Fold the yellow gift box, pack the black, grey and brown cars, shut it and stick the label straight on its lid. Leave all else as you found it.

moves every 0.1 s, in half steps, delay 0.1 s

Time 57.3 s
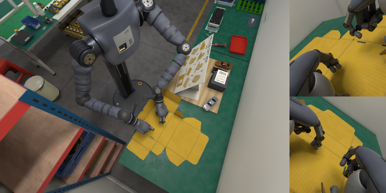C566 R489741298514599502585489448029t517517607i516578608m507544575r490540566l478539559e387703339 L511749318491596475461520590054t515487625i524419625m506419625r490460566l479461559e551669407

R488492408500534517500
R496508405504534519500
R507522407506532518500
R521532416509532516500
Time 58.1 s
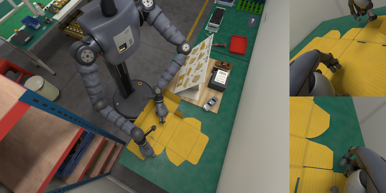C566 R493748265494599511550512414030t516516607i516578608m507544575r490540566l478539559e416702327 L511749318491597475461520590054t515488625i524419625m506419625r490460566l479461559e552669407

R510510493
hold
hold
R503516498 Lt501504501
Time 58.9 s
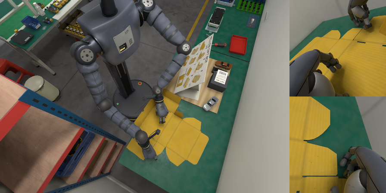C566 R496754263494599512546514412030t516516607i516578608m507544575r490540566l478539559e423701327 L511749318491596475461520590054t515488625i524419625m506419625r490460566l479461559e551669407

R506504505
R507504510
R507502510i500500499
R507496507
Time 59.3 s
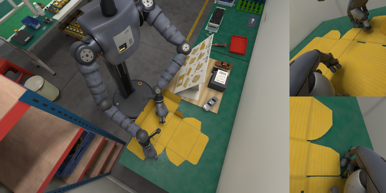C566 R497755264494599512546513412030t516516607i516578608m507544575r490540566l478539559e424702328 L511749318491596475461520590054t515488625i524419625m506419625r490460566l479461559e551669407

R508488504i500498499
R508480504 Lt502504500
R510474507i500496499
R513468511
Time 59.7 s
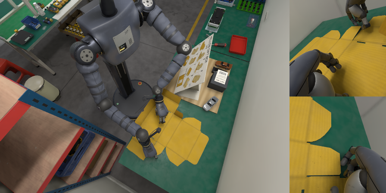C566 R497751265494599512545514412031t516516607i516580608m507544575r490540566l478539559e424702328 L511749318492597475461520590054t514488624i524419625m506419625r490460566l479461559e552669407

R515466514
R520466520i501495499
R521468526
R524474530i501495500
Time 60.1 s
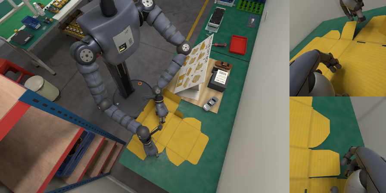C566 R499743268494599511545513412030t516516607i516579607m507544575r490540566l478539559e424702328 L511749318492597475461520590054t515488624i524419625m506419625r490460566l479461559e551669407

R522482531503496500500
R519494530504488502500i500496501 Lt502504500
R515508528502478503500
R515516531502470503500i500498502 Lt502504501
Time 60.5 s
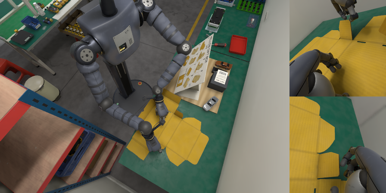C566 R503738273494599511550513414029t516516607i516576606m507544575r490540566l478539559e426702328 L511749318492596475460520590054t515488624i524419625m506419625r490460566l479461559e551669407

R514522534504466502500
R512526531505468504500i499500504
R509528526503474505500i499502505
R506528523503478505500i499504506
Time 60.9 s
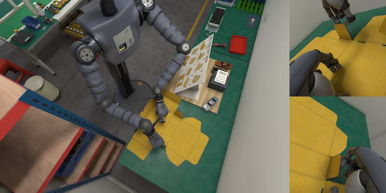C566 R507737279493599508568511428027t516516607i517573604m507544575r490540566l478539559e424702328 L512749319492596475460520590053t516486624i524419625m506419625r490460566l479461559e551669407

R504530519505480507500i499505506 Lt501506500
R503532515505480507500i498506506
R503536510505480507500i498506505
R501536509505482507500i497507504
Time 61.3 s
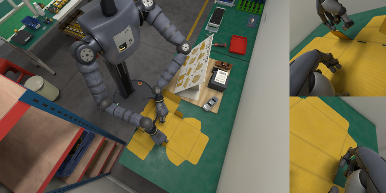C566 R510738284491599507579511440028t516516607i517574607m507544575r490540566l478539559e424702328 L512749319492596475460520590053t516486624i524419625m506419625r490460566l479461559e551669407

R506530508505482504500 Lt500506501
R510518510501480502500
R510518510500480500500i500501499
R510520510500480500500i500500498 L500518503
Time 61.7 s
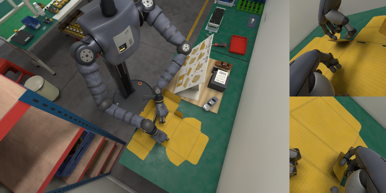C566 R511745287488599506587514452031t516516607i515581611m507544575r490540566l478539559e424702327 L511749318491596475461520590055t515488624i524419625m506419625r490460566l479461559e552669407

R510522507500480500500i500499498
R508528504500476500500i500499498
R507528503502476499500i500498498
R499500496503496500500
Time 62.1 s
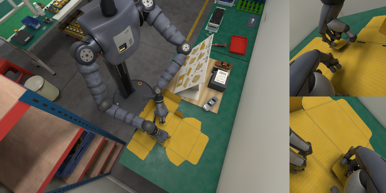C566 R512750288487599504594514467031t516516607i516580608m507544575r490540566l478539559e424701326 L511749318491596475461520590054t515488625i524419625m506419625r490460566l479461559e552669407

R490466485500516500500
R479450471500528500500i500499500 Lt501504500
R469452461501534502500
R460466455500536500500
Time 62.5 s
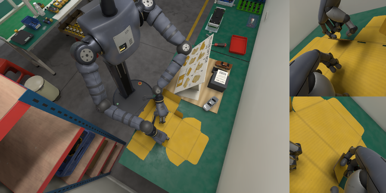C566 R509742284488599506589514456030t516516607i516578607m507544575r490540566l478539559e423700325 L512749318491596475460520590054t515488624i524419625m506419625r490460566l479461559e552669407

R453482455500536500500
R444496456501536502500
R437504457501536502500
R429514462500536500500
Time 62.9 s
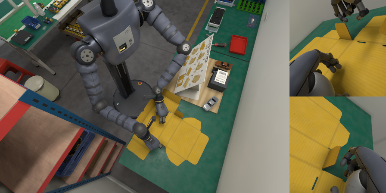C566 R500738276490599509575514436030t516516607i516578607m507544575r490540566l478539559e417700325 L512749318491596475461520590055t515488624i524419625m506419625r490460566l479461559e551669407

R425520468500536500500
R425522470500534500500 Lt501503500
R426524469501534502500
R431528468500536503500
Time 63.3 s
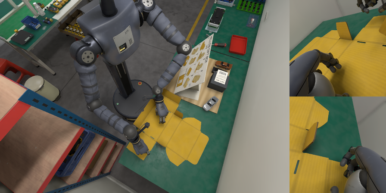C566 R481742269493599512552514416030t516516607i516578607m507544575r490540566l478539559e407702328 L512749318491596475461520590054t515488624i524419625m506419625r490460566l479461559e551669407

R436532469498536501500
R445534471500532500500 Lt501503501
R456532473501528502500
R476520483501518502500
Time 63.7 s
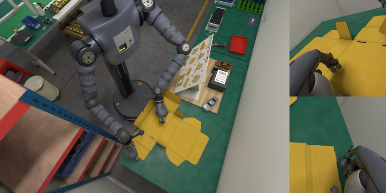C566 R467748263496599513529514405030t516516607i516578607m507544575r490540566l478539559e402704332 L511749318491596475461520590054t515488624i524419625m506419625r490460566l479461559e551669407

Lt501503501
R502504499
Lt501502501
hold
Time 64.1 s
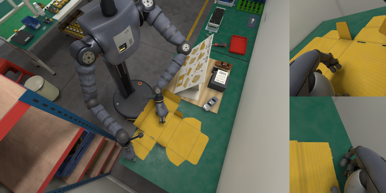C566 R465750261497599514524514404030t516516607i516578607m507544575r490540566l478539559e402704333 L511749318491596475461520590054t515488624i524419625m506419625r490460566l479461559e552669407

hold
R502514499
R502528499 Lt501503500
R502528499
R502518499
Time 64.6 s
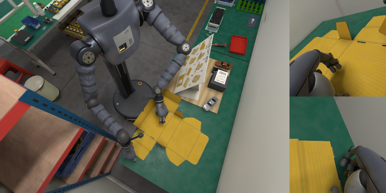C566 R465752262496599514524514404030t516516607i516578607m507544575r490540566l478539559e402704333 L511749318491596475461520590054t515487625i524419625m506419625r490460566l479461559e552669407

R504510502
R507504507
R510502510
R510502510
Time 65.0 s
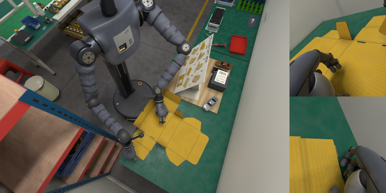C566 R466755263496599514524514404030t516516607i516578607m507544575r490540566l478539559e403705334 L511749318491596475461520590054t515488624i524419625m506419625r490460566l479461559e551669407

R509496509
R509488506i500498500
R509480506
R509474506i501495499
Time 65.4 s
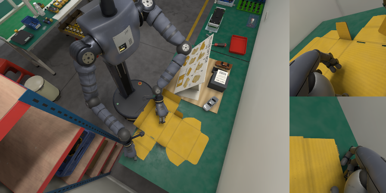C566 R466753264496599514523514404031t516516607i515581608m507544575r490540566l478539559e403705335 L511749318492597475461520590054t514488624i524419625m506419625r490460566l479461559e551669407

R514472510i501494499 Lt502502501
R518468514503498500500i501493499
R521468519506498501500
R523470525i501492498 Lt503502501
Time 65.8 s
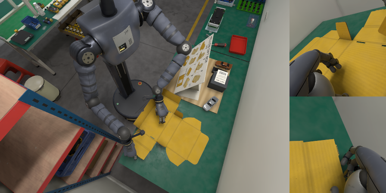C566 R467748265496599513522514404032t516516607i515582608m507544575r490540566l478539559e403705334 L511749318492597475461520590054t514488624i524419625m506419625r490460566l479461559e552669407

R525476529506496501500i501491498
R525484531507496500500
R524494530507498500500i501493499 Lt503502500
R522504531507498503500i501494500
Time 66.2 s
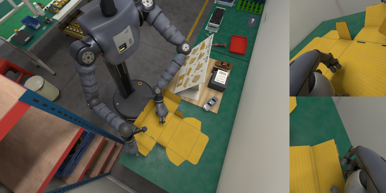C566 R471740270496599516523516404030t516516607i516578606m507544575r490540566l478539559e405705334 L511749318492597475461520590054t515487625i524419625m506419625r490460566l479461559e552669407

R520512532507498503500
R521508526506498501500i500499501
R520502525i500500501m499500500
R516496518i500501501
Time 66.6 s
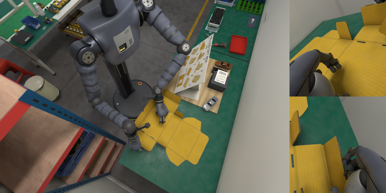C566 R475740276496598519523520405027t516516607i517573606m507544574r490540566l478539559e408706335 L512749319491597475460520590054t515487624i524419625m506419625r490460566l479461559e552669407

R504488495502498499500i500501501
R492480469499494496500i500502500
R498472460500486490500i500502500 Lt501502501
R512466462500480483500
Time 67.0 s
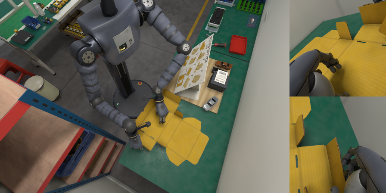C566 R476737276496598520525520405028t516516607i516575608m506544574r490540566l478539559e408706334 L512749319491596475461520590054t516487624i524419625m506419625r490460566l479461559e552669407

R521464468499478481500i500501500
R523466474499476481500i500501500
R524468475499476481500
R521472475498480484500
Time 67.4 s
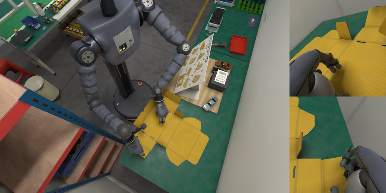C566 R480729269506598519543515411029t516516607i516577608m506544574r490540566l478539559e407703329 L511749319491596475461520590054t515487624i524419625m506419625r490460566l479461559e552669407

R513484483500488490500
Lt501502500
hold
hold
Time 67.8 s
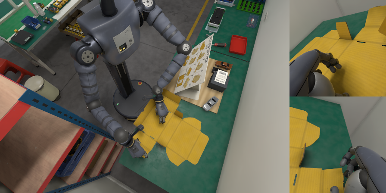C566 R483725266512597520553511416030t516516607i516578608m506544574r490540566l478539559e407701327 L511749318491597475461520590054t515487624i524419625m506419625r490460566l479461559e552669407

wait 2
R503506498
hold
R500504497
Lt500502501
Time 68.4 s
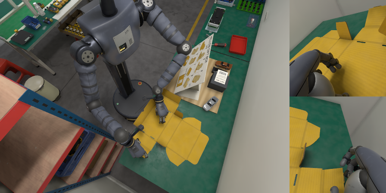C566 R483726266512597520553511416030t516516607i516578608m506544574r490540566l478539559e407701327 L511749318491596475461520590054t515487624i524419625m506419625r490460566l479461559e552669407

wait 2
Rt501496504i499507503m500501504r500500501
Rt501483512i500524507m499512524r500501515l501499504
Rt501467511i503541503m498546540r497525542l499507530
Rt499457499i504540497m498577530r496566545l494541545
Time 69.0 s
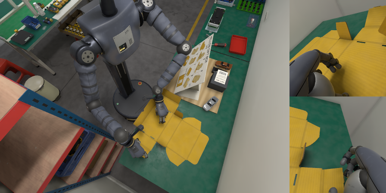C566 R483726266512597520553511416040t517511612i515587612m506545582r490540570l479538560e407701327 L511749318491596475461520590054t515487624i524419625m506419625r490460566l479461559e551669407

Rt496464488i505525493m499574508r495587521l489579525
Rt497480487i503513494r500566497l489576498
Rt499493493r502531489l496547479
Rt501498498r502509494l501516485 Lt501503500
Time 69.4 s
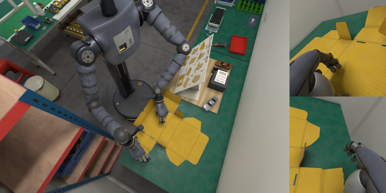C566 R483726266512597520553511416096t515467611i520626609m504622612r485613613l470596604e407701327 L511749318491596475461520590054t515487624i524419625m506419625r490460566l479461559e551669407

R508502497502500499500l502506493
R531496495512498496500
R559492493523498494500
R579490480530498493500
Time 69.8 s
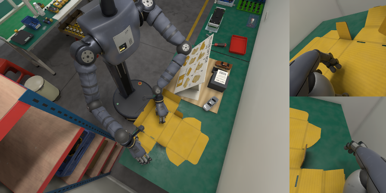C566 R484725266513597521553512416096t515464607i521630607m504630608r487630604l470624585e410701326 L511749318491596475460520590054t515487624i524419625m506419625r490460566l479461559e551669407

R583494468533496491500
R562500453531492485500
R536510444526488479500
R520522449521486475500 Lt500502501
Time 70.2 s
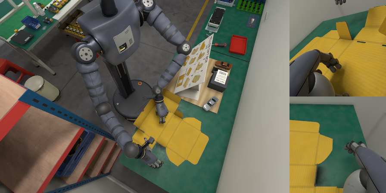C566 R501723262518588544557527422096t515463607i521630607m504630608r487631604l469625583e428692316 L511749318491596475460520590054t515488624i524419625m506419625r490460566l479461559e551669407

R516536464519484474500
R522546496516482474500
R530552528515482472500
R524544557512482472500
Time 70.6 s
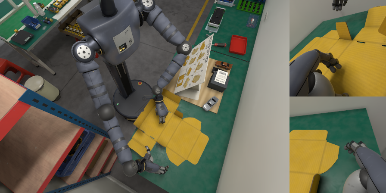C566 R507729255528573562573525437096t515463607i521630607m504630608r487631604l469625583e437681308 L511749318491596475461520590054t514487624i524419625m506419625r490460566l479461559e551669407

R512528575506482471500
R501524583502484469500
R496526584502486469500
R501538566503490480500
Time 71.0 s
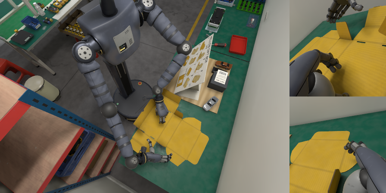C566 R511735271534563570585510449096t515463607i521630607m504630608r487631604l469625583e436690316 L511749318491596475460520590054t515487624i524419625m506419625r490460566l479461559e552669407

R507548541503496493500
R507534517
hold
R500504497
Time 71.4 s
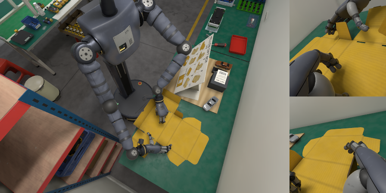C566 R511743282537559572588503453096t515463607i521630607m504630608r487631604l469625583e435697323 L511749318491596475461520590054t515487624i524419625m506419625r490460566l479461559e551669407

hold
R499502498
R487500507
R474500516501500502500
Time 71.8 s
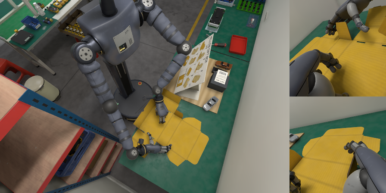C566 R511743282537559572588503453096t515463607i521630607m504630608r487631604l469625583e435697324 L511749318491596475461520590054t515487624i524419625m506419625r490460566l479461559e551669407

R471492518504500502500 Lt500503500
R473482517504500502500
R474476519
R475474523r501497503
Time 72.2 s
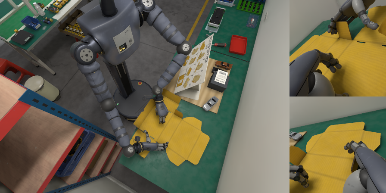C566 R505740286536558573588504452096t515463607i521630607m504630608r487633602l469625583e429702329 L511749318491596475461520590054t515488624i524419625m506419625r490460566l479461559e551669407

R471472525501500502500r501496504 Lt500502501
R468474528502500503500r501494505
R466482532 Lt498501501
R463490534r501491507 Lt498500501
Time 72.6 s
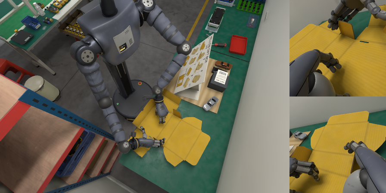C566 R500734291536559573588505452096t515463607i521630607m504630608r487636601l469625583e422706335 L511749318491596475460519590055t517489624i524419625m506419625r490460566l479461559e551669407

R457498533r500490507
R453508531502500499500r499489508 Lt497500500
R455518530500500497500r497489508
R463526527499500496500r497490507 Lt497500500
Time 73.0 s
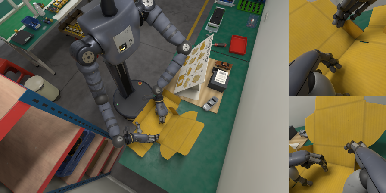C566 R491732298536559572588503452096t515463607i521630607m504630608r491633602l469625583e413709342 L511749318491596475460519590055t516488625i524419625m506419625r490460566l479461559e551669407

R476530517499500491500r496491506 Lt497500500
R487530509496500488500
R493530505493500487500r495495503
R495528503495500489500e489502513 Lt497501500
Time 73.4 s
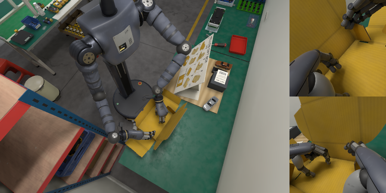C566 R485735302542560568588493453096t515463607i521630607m504630608r491627606l469625583e409711349 L511749319491596475460520590054t516488625i524419625m506419625r490460566l479461559e551669407

R497522502498500494500r494497502e488500504
R500518500t498501500r493498502 Lt496501500
Rt496501500r493499502
Rt494501500r493499502
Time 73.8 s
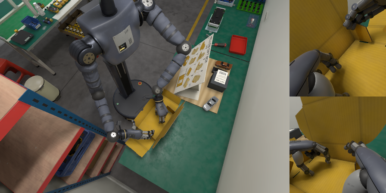C566 R484737303546560565587485453096t519463606i521630607m504630608r490628606l469625583e407712351 L511749319491596475460520590054t515487624i524419625m506419625r490460566l479461559e551669407

Rr492499501
Rt494501500
R503516498t496505505i500494505m500494505r496493506l502495506
R505514494t497513510i500488510m500488510r498488510l503490511
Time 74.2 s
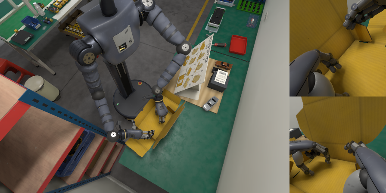C566 R484737303546561565587485453096t518463606i521630607m504630608r488630605l469625583e406712351 L511749319491596475460520590054t515487624i524419625m506419625r490460566l479461559e551669407

R506512491i500488510m500488510r499488510l502489511
R509512491507500503500t496512509i500489508m500490508r498487509l501495505
R509512491r497493505l500496504
R510510490505500504500t495511507r496493504
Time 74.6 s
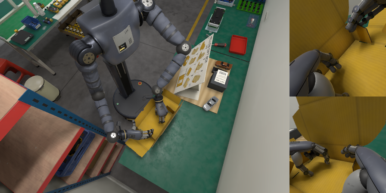C566 R484737302545560566587486453096t520467610i521617617m504618619r491622613l472614595e407711350 L511749319491596475460520590054t515487624i524419625m506419625r490460566l479461559e551669407

R510510490t494510507
R510510490504500502500t495511506i500493503m500495501
R510512493t495522509i500486505m500492502 Lt497502500
R509514496504500502500t495530509i500484504m500490501
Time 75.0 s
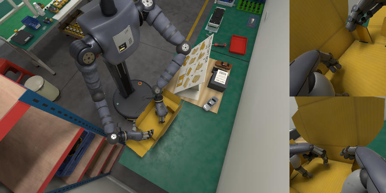C566 R485736300544560567588487453096t522473615i521612620m505614621r491617615l472612597e408711347 L511749319491596475460520590054t515487624i524419625m506419625r490460566l479461559e551669407

R506516498t494526507i500490502m499495501
Rt492516504i500500499m499500500
Rt490504501i500507499m499504500
Rt489497500i500509498m500505499
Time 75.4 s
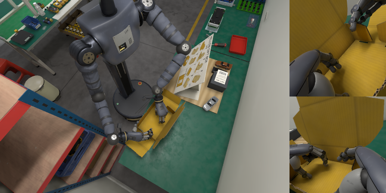C566 R485735299544560567588488454092t526494622i521598624m504606622r491617615l472612597e408710347 L511749319491596475460520590054t515487624i524419625m506419625r490460566l479461559e551669407

Rt489494499i500508498m500505499
Rt489492498i500507498m500504499
R504520499505500504500t489493498i500505498
R506522498506500505500t490495498m499502499
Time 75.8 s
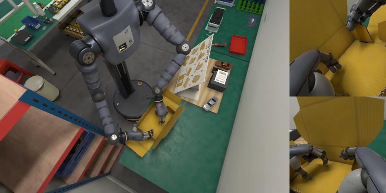C566 R485735300544560567588488453096t526487621i521609622m505612622r491617615l472612597e408711347 L511749319491596475460520590054t515487624i524419625m506419625r490460566l479461559e551669407

R505522497505500507500i500502499
R502524496505500507500t490499499
Rt490499500
R502522496506500505500
